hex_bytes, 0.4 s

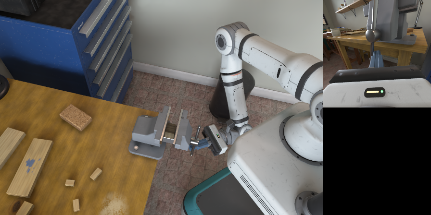R 157 832 416, -93 -3 -36, -36 -1 93, 0. Camera 823, 4 81 58, 100 -5 0

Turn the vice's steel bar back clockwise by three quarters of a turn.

ABB5F599A7F7814804FFF
